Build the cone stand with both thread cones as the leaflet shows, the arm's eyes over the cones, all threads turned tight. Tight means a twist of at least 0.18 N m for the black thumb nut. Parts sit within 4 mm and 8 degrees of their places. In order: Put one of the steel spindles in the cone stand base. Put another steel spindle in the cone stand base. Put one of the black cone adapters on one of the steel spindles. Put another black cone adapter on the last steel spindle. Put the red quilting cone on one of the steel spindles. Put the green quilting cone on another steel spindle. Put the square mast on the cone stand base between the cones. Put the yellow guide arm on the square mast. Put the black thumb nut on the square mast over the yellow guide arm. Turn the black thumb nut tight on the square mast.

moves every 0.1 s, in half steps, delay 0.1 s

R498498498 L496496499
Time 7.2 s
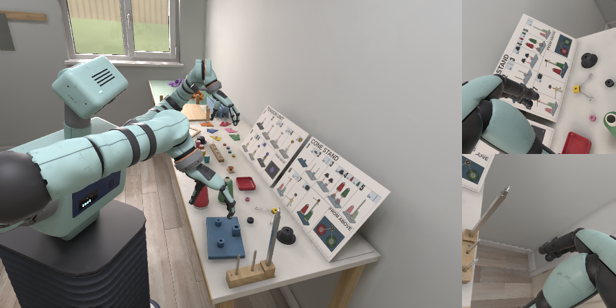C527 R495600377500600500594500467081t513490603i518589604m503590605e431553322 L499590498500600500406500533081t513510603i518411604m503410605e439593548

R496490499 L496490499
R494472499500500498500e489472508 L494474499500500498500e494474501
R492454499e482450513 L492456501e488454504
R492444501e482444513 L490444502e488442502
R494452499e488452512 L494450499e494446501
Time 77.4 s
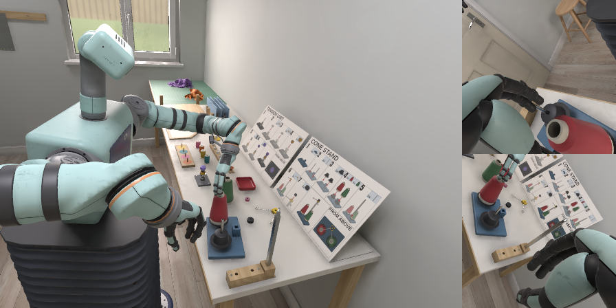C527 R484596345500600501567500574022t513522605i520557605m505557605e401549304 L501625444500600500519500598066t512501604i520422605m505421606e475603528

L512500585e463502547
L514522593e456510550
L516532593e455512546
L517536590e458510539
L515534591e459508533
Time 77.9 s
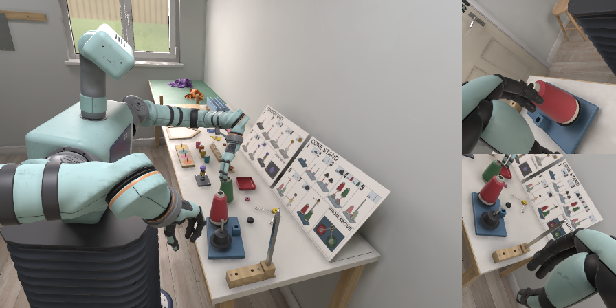C527 R484596346500600500567500574022t513522605i520557605m505557605e401549304 L506631469500600499519501598066t512501604i520422605m505421606e463605541

L511530579
L508524561
L507514539
L503504516
L498498502502500500500
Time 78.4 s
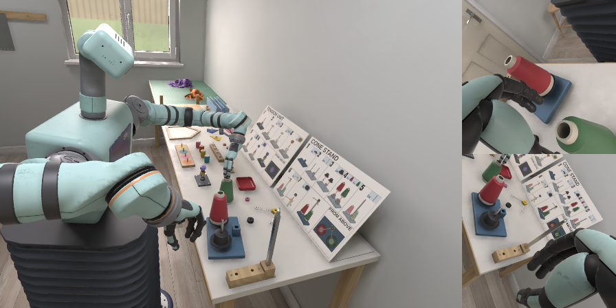C527 R484596346500600500567500574022t513522605i520557605m505557605e401549304 L508637483500600499519501598066t512501604i520422605m505421606e457606545

hold
hold
L493518497
L489538494
L491548495
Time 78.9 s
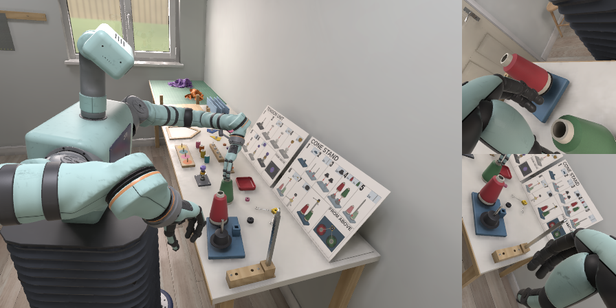C527 R484596346500600500567500574022t513522605i520557605m505557605e401549304 L507641482500600500519500598066t512501604i520422605m505421606e456608545

L496548499
L496538501
L496524501
L498508500
hold
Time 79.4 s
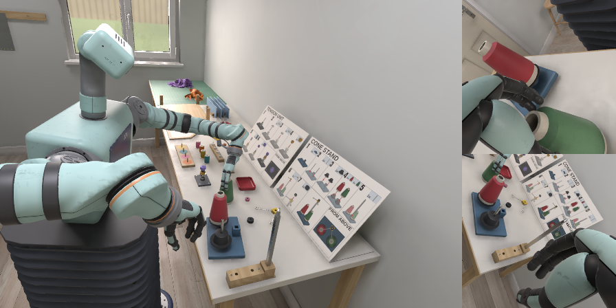C527 R484596346500600500567500574022t513522605i520557605m505557605e401549304 L507651482500600500519500598066t512501604i520422605m505421606e454613544

hold
L498498500t500497500i500504500m500502499
Lt500495500i500506500m500505500
Lt500495500i500506500
Lt500495500i500506500m500505500
Lt500495500i500506500m501505500
Lt500495500i500505500m501505500
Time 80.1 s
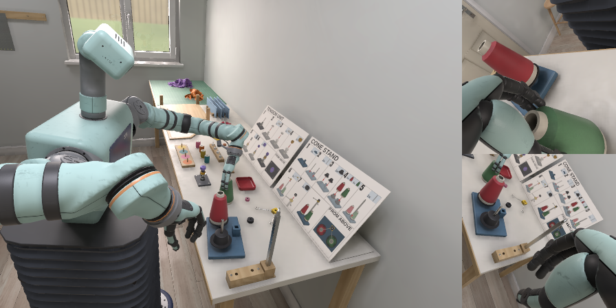C527 R484596346500600500567500574022t513522605i520557605m505557605e401549304 L507651482500600500519500598055t512495604i520429605m505427605e454614544

Lt500495500i500505500m500505500
Lt500495500i500505500m500505500
Lt500501500i500505500m500505500
Lt500501500i500499500m500505500
Lt501496500i500501500m500501500
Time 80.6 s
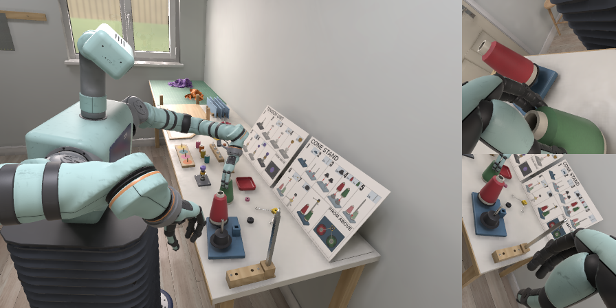C527 R484596346500600500567500574022t513522605i520557605m505557605e401549304 L507651482500600500519500598044t512492604i520436605m506435606e454614544

Lt501487499i500504500m500503499
Lt501480498i499509499m500507498
Lt501480497i499510498m500509497
L498496500t501479496i499511498m499511497
L498486500
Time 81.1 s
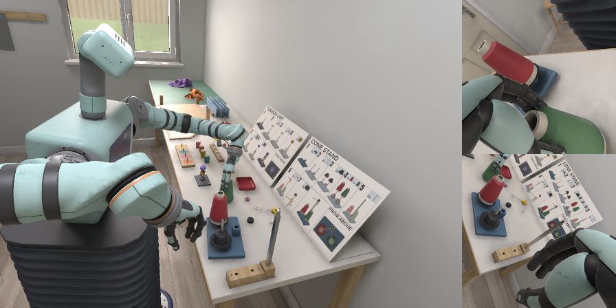C527 R484596346500600500567500574022t513522605i520557605m505557605e401549304 L507651482500600500519500598041t512489605i520436605m506435605e454614544

L498470500
L498444500
L498420500
L498406500
L498396498
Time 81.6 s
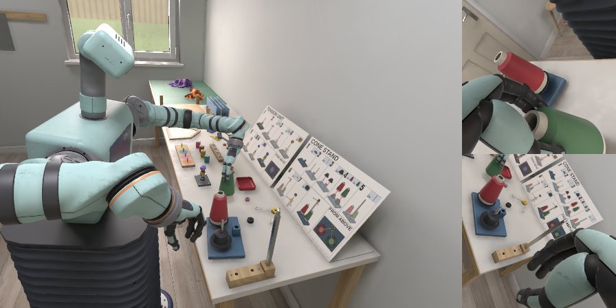C527 R484596346500600500567500574022t513522605i520557605m505557605e401549304 L507639482500600500519500598041t512489604i520436605m505435605e456607546

L497394494
L498396486
L496404466
L495418444
L493442422
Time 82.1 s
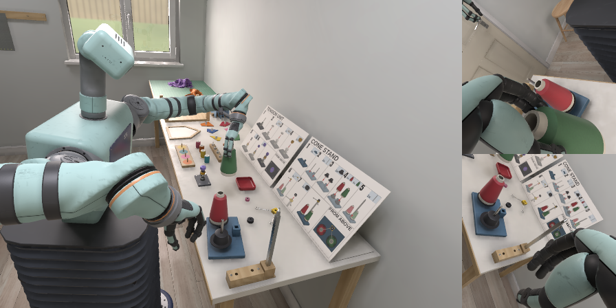C527 R484596346500600500567500574022t513522605i520557605m505557605e401549304 L506609476500600500519500598041t512489604i520436605m505435605e464588543

L492464406500500500500
L491484398e555504440
L491498396
L491504398
L491504398
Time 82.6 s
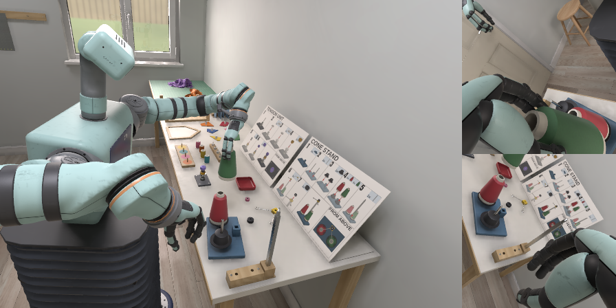C527 R484596346500600500567500574022t513522605i520557605m505557605e401549304 L505604452500600501520499598041t512489604i520436605m505435605e476587530

L491506398
L491510398
L492522402
L493536410
L494544440
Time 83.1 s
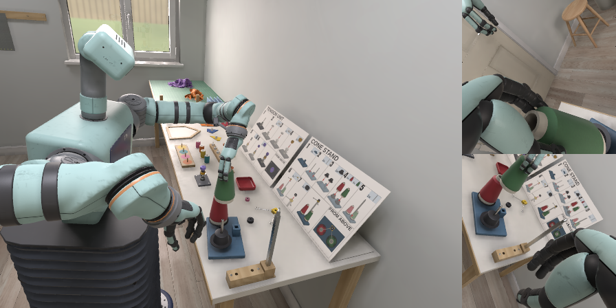C527 R484596345500600500567500574022t513522605i520557605m505557605e401549304 L503608421499600501520499598041t512489604i520436605m505435605e488589505

L495542472
L496526490
hold
hold
hold
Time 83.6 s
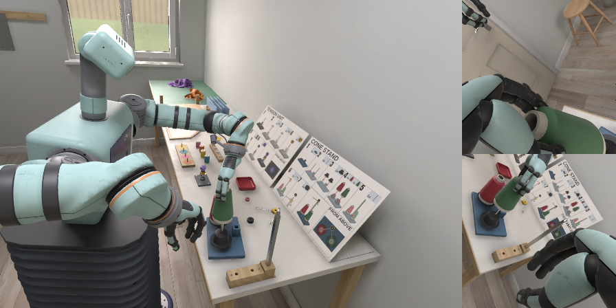C527 R484596346500600500567500574022t513522605i520557605m505557605e401549304 L503616415500600501519499598041t512489604i520436605m505435605e488593502

L499518504
L499540506e492538501
L499552504
L498560502
L498560502
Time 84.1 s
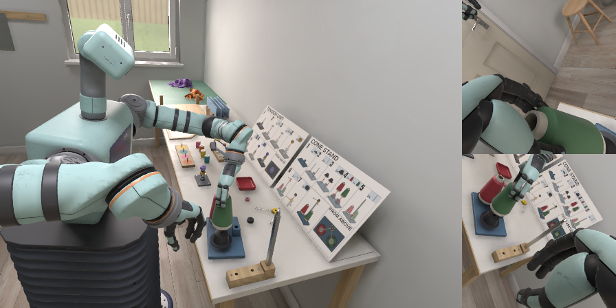C527 R484596346500600501567500574022t513522605i520557605m505557605e401549304 L503624415500600500519500598041t512489604i520436605m505435605e486600503

L496554503
L496540503
L498524502
L498516502
L498512502
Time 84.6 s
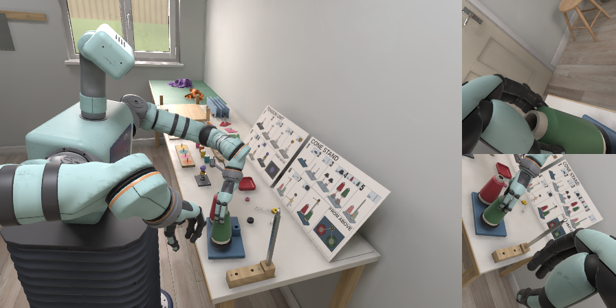C527 R484596346500600501567500574022t513522605i520557605m505557605e401549304 L503638415500600500519500598041t512489604i520436605m505435605e484609503

L498504502
hold
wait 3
Rt500496500i500505501m500497499
Rt500487501i498515502m499487489
Rt500476500i497525500m499479472 Li498511498m501510498
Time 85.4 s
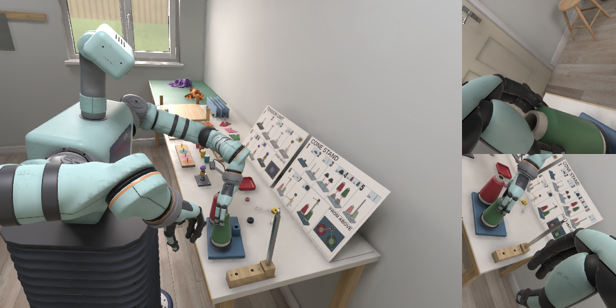C527 R484596346500600501567500574025t513520605i520560606m505555604e401549304 L503640415500600500519500598041t512489604i520436605m505435605e483610503

Rt500473498i495525498m500484464
Rt500479497i495517497m501494472
Ri495508498m501499488
Rm500500495
Ri499501500m500500497
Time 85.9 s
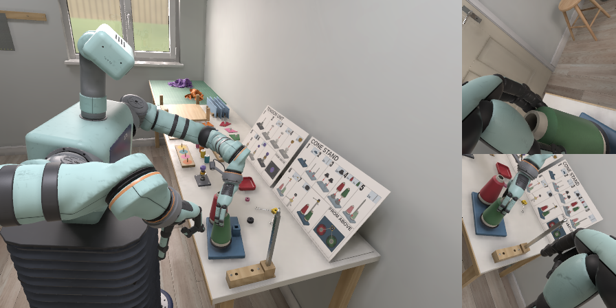C527 R484596346500600501567500574059t512490603i513588604m505536565e401549304 L503640415500600500519500598041t512489604i520436605m506435605e483610503

hold
hold
R517498519500506500500t500508502i500498501 Lt500484498i499508499m500508498
R541502538500512500500t500513502i500492502 Lt500495500i500503500m500503500
R562506555500516500500t500516501i500487501 Lt500501500i500499500m500499500
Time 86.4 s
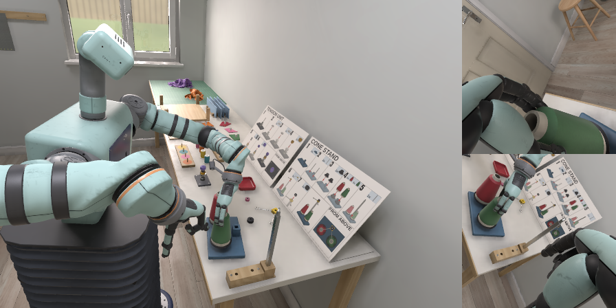C527 R488596349499600500571500571053t513496605i513586605m505536562e407549302 L503640415500600500519500598042t512490605i520436605m506435606e483610503

R576506566500520498500i500487501 L498494502t500501500i500499500m500499500
R581506572500520498500t500509500i500490500 L498486500t500501500i500498500m500498500
R581506572500522498500t500511500i500489500e649586493 L496472503t500502500i500498500m500498500
R581506572501524496500t500512500i500490500 L494450515500496500500t500505500i500493500m500494500
R580504576499522496500i500490500 L489436532500492500500i500492500m500492500
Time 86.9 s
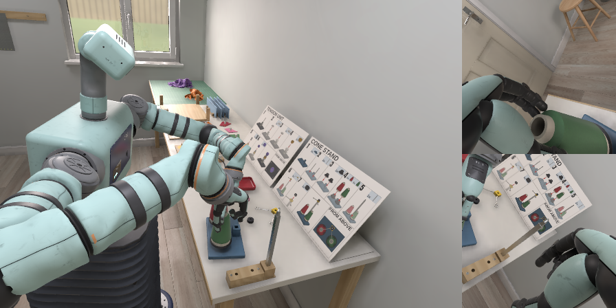C527 R511599367499600501583501556025t513514605i513566606m505536562e444567300 L503634416500600501518499598049t512493605i520432606m506431606e484606505

R578504576499522496500t501508499i501491499m500500499 L482442562500484500500t501503500
R580504576499522496500t500499500i500497500m500501500 L476456587500474500500
R579506574499522496500t500503499i500494499 L472464598498472500500e461482596
R577506570499522496500t501515496i501483495m500500498 L472464600500472500500e451480595
R563504558500518498500t500501500i500501500m500500501 L472464600500470502500
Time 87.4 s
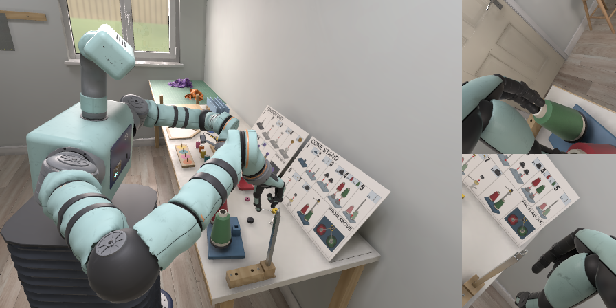C527 R532602385499600500592501539014t513520604i513557605m505537562e469574313 L498622436501600500498500600058t513496605i520426606m506425606e479600523

R543502541500512498500t500496501m500500501 L472464598500470502500
R522500521499506496500 L471464596500472502500m499500500
R505498507 L471462596500472502500
L474464598502472502500
L474464598502470502500
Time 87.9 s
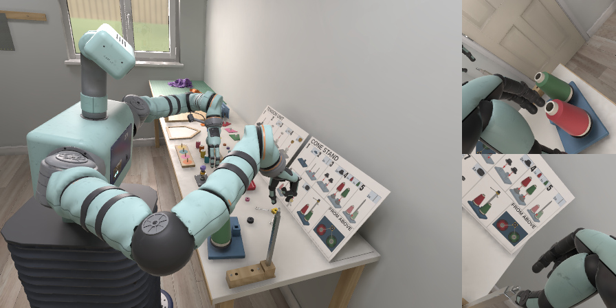C527 R540603393500600500595500532016t513520604i513560605m505537563e479575324 L491613463501600500470501595058t513496605i520426606m505425606e458589548

L474464598500470502500
L476466597500472502500
R498496498 L476468587500474502500
L476472573500478502500
L479472570502480502500e385352442
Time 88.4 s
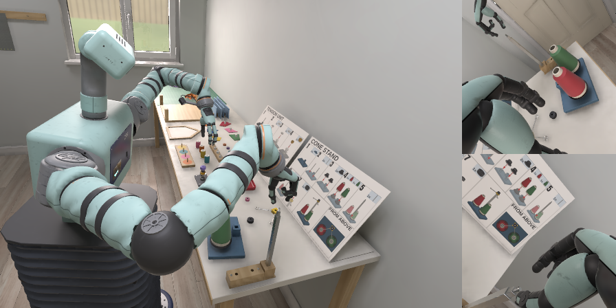C527 R540602393500600500595500532016t513519604i513560605m505537563e479575324 L483603491500600499445501583058t513496605i520426606m505425606e415555557

L479466583502476500500e397404442
L478464589500472500500e409460463
L478472575500478500500e437496484
L483482554502486502500e463510496
L490490528502492502500e488508500
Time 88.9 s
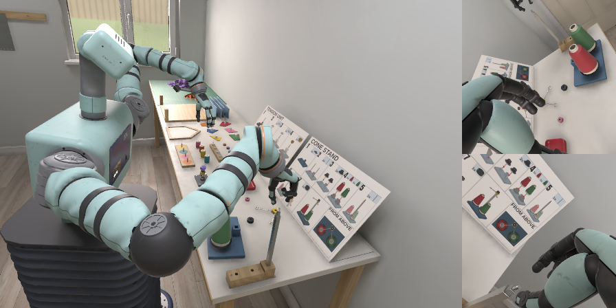C527 R540602393500600500595500532016t513519604i513560605m505537563e479576324 L479596510501600499429501570058t513496605i520426606m505425606e393543547

hold
hold
hold
hold
hold
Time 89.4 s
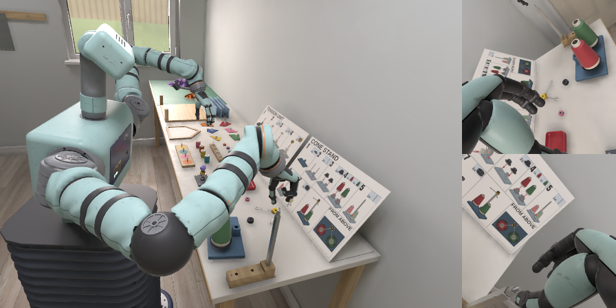C527 R540603393500600500595500532016t513519604i513560605m505537563e479576324 L478596511500600500428500569058t513496605i520426606m505425606e393544547

L496498499
hold
R496496499
hold
hold
R501520496500496500500
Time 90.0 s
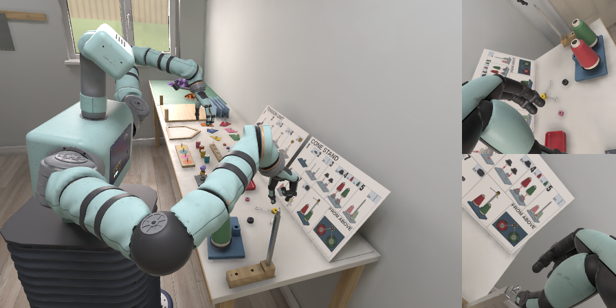C527 R540602393500600500595500532016t513519604i513560605m505537563e479575324 L478596511500600500428500569058t513496605i520426606m505425606e393544547

R503544493500492500500
R501556494500494500500
R497556496
R498544498
R498526500
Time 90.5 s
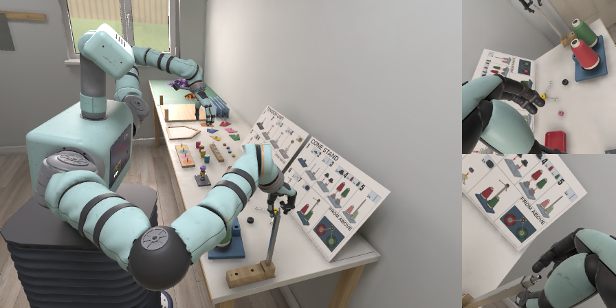C527 R541615392500600500593500536016t513519604i513560605m505537563e478583322 L478596511500600500428500569058t513496605i520426606m505425606e393544547

R496512501
hold
hold
hold
Rt500505500i500495500
hold
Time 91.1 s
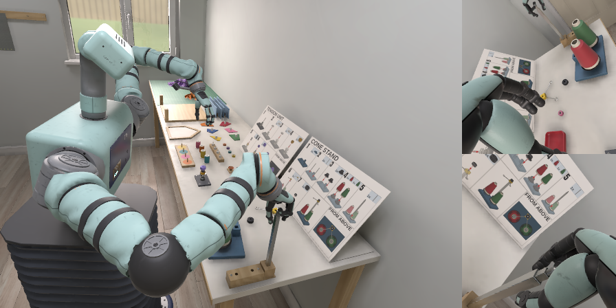C527 R540618392500600500593500536016t513519604i513560605m505537563e478585322 L478596511500600500428500569058t513496605i520426606m505425606e393544547

Rt500505500i500495500
Rt500504500i500495500
Rt500504500i500495500
Rt500504500i500495500
Rt499504500i500495500
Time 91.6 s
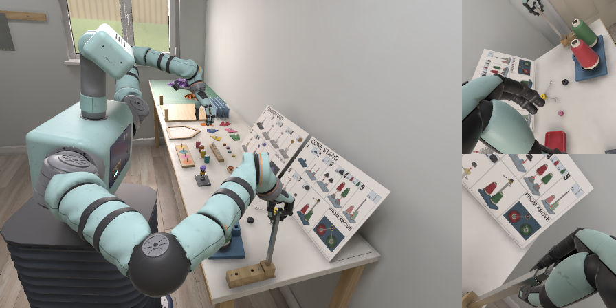C527 R540618392500600500593500536004t513527605i513551606m505537563e478585322 L478596511500600500428500569058t513496605i520426606m505425606e393544547

Rt499505500i500495500
Rt500503499i500496499
Rt501508497i501492497m500500498
Rt501512496i502488495m500500497
hold
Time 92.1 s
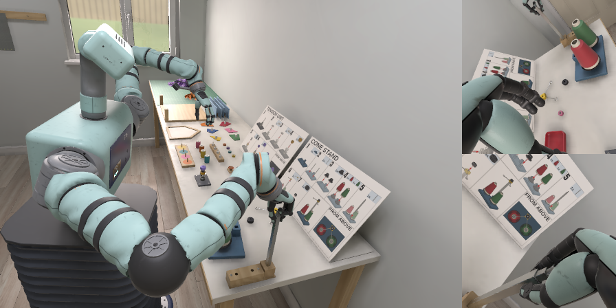C527 R540618392500600500593500536002t513529604i513548605m505537561e478585322 L478596511500600500428500569058t513496605i520426606m505425606e393544547

R498490498t501513496i502488496m500500497
R498478498
R498462498t502513496m500500497
R498444498
R493432507500502500500
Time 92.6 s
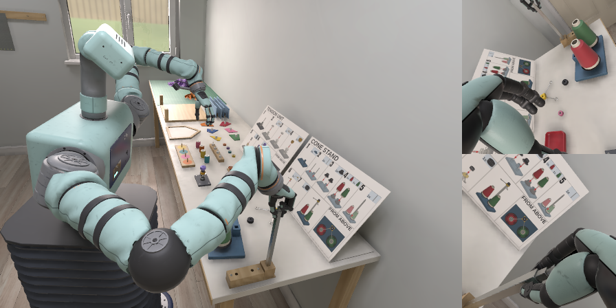C527 R541613392500600500593500536001t513529605i513548606m505537557e478582322 L478596511500600500428500569058t513496605i520426606m505425606e393544547

R484432525500504500500m500500498
R469446548500508500500
R453468571500514500500
R445486586500518502500i502487495m500500498
R444492588500518500500
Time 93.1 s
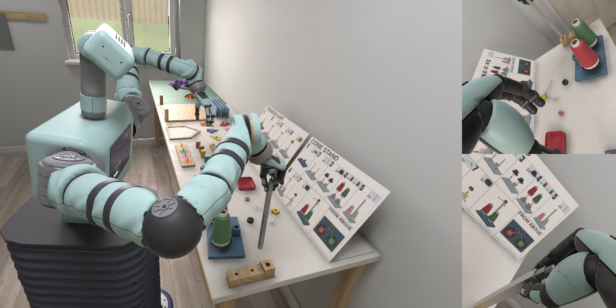C527 R531600408500600500597500526001t513529605i513549606m505537555e484570332 L478596511500600500428500569058t513496605i520426606m505425606e393544547

R442498589500518500500
R442502587500518500500
R451510573500514500500 L497496496
R466518550502510500500
R478518528502506500500
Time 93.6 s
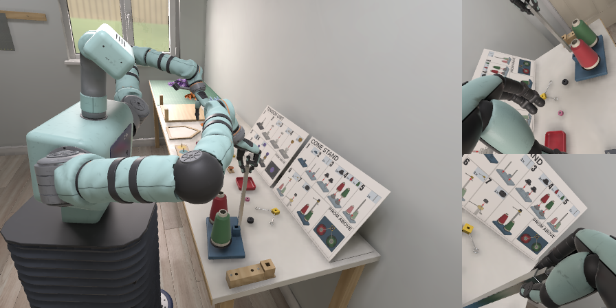C527 R518603429500600499599500511001t513529605i513548606m505537554e489562351 L478596511500600500428500569058t513496605i520426606m505425606e393544547

hold
hold
hold
hold
hold
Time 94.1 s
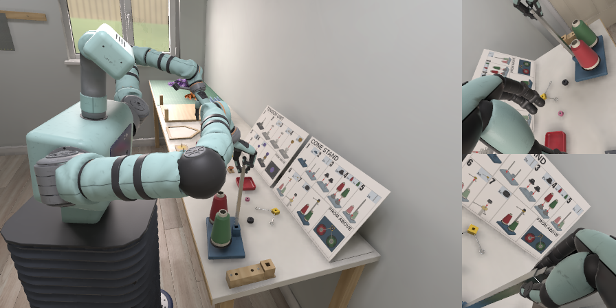C527 R517604430500600500599500510001t513529605i513548606m505537554e490562353 L478596511500600500428500569058t513496605i520426606m505425606e393544547

hold
hold
hold
hold
hold
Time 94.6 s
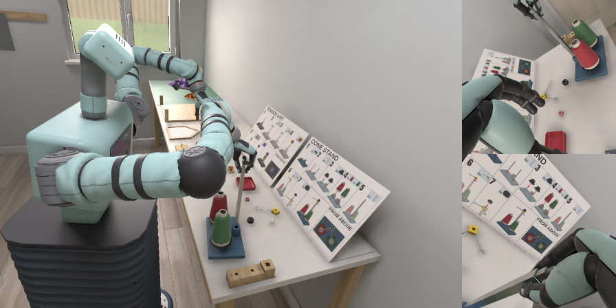C527 R517604430500600500599500510001t513529605i513548606m505537554e490562353 L478596511500600500428500569058t513496605i520426606m505425606e393544547

hold
hold
R498498498
R497500496500498500500
R499500496
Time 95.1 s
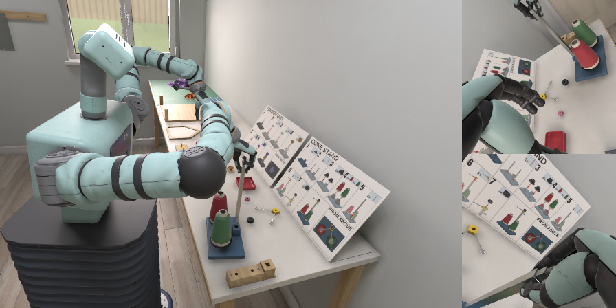C527 R517604430500600500599500511001t513529605i513548606m505537554e490562353 L478596511500600500428500569058t513496605i520426606m505425606e393544547

R499500496500498500500
R499500494
R499498494500498500500
R499498496
R499500496502498500500
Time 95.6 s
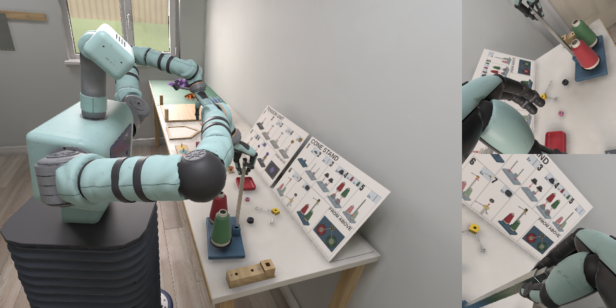C527 R518605430500600499599500513001t513529605i513548606m505537554e490563352 L478596511500600500428500569058t513496605i520426606m505425606e393544547

hold
R497496496500500500500
hold
hold
hold
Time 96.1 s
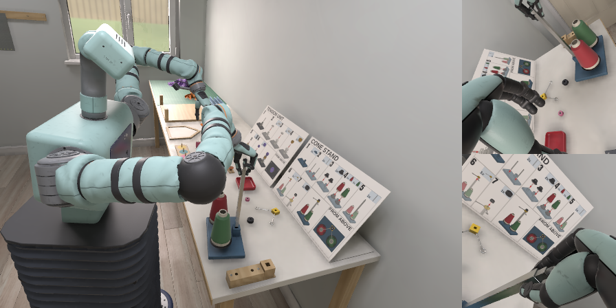C527 R518605429500600500599500513001t513529605i513548606m505537554e490563351 L478596511500600500428500569058t513496605i520426606m505425606e393544547

hold
hold
hold
hold
R497498496
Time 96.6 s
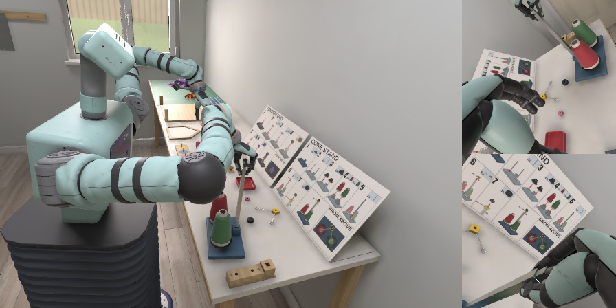C527 R518605429500600500599500513001t513529605i513548606m505537554e490563351 L478596511500600500428500569058t513496605i520426606m505425606e393544547

hold
hold
hold
hold
hold
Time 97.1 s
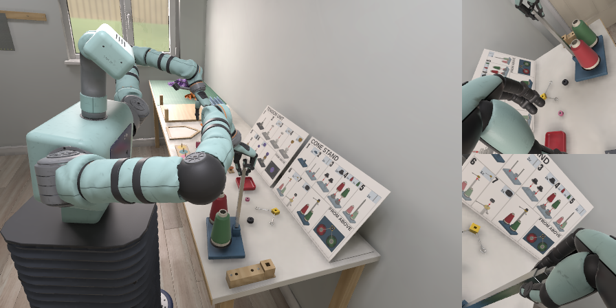C527 R518606429500600500599500513001t513529605i513548606m505537554e490564351 L478596511500600500428500569058t513496605i520426606m505425606e393544547

hold
hold
hold
hold
hold
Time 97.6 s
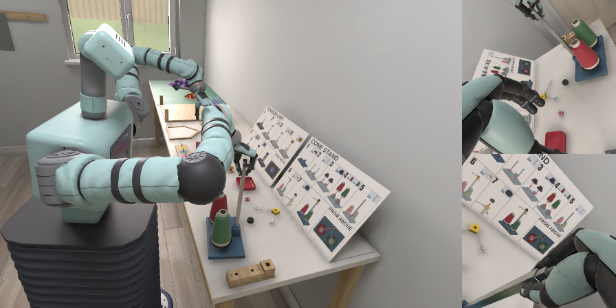C527 R518606429500600500599500513001t513529605i513548606m505537554e490564351 L478596511500600500428500569058t513496605i520426606m505425606e393544547

hold
hold
hold
hold
hold
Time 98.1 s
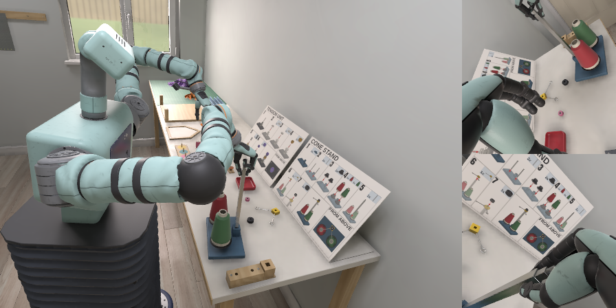C527 R518606429500600500599500513001t513529605i513548606m505537554e490564351 L478596511500600500428500569058t513496605i520426606m505425606e393544547

hold
hold
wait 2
R500496498
hold
hold
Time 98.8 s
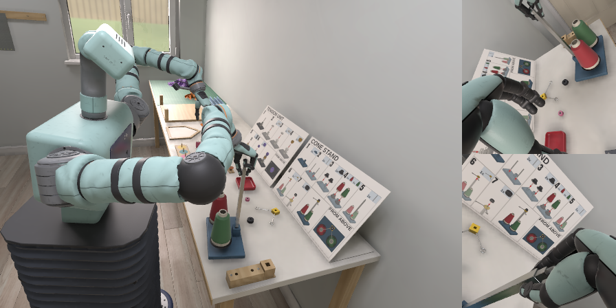C527 R518606429500600500599500513001t513529605i513548606m505537554e490564351 L478596511500600500428500569058t513496605i520426606m505425606e393544547

hold
hold
hold
R500496498
hold
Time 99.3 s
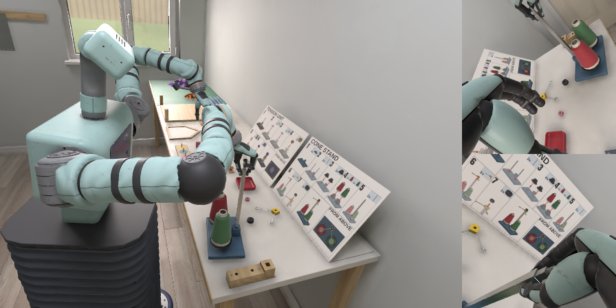C527 R518606429500600500599500513001t513529605i513548606m505537554e490564351 L478596511500600500428500569058t513496605i520426606m505425606e393544547

hold
hold
hold
hold
hold
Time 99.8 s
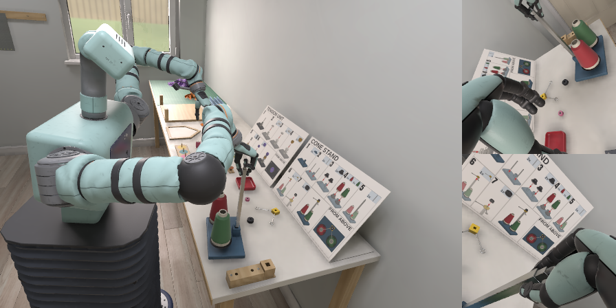C527 R518606429500600500599500513001t513529605i513548606m505537554e490564351 L478596511500600500428500569058t513496605i520426606m505425606e393544547

hold
R495496497
hold
hold
hold
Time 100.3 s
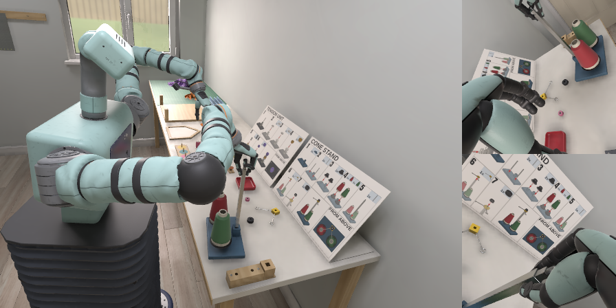C527 R518606429500600500599500513001t513529605i513548606m505537554e490564351 L478596511500600500428500569058t513496605i520426606m505425606e393544547

hold
hold
hold
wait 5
R495500497
R495502497
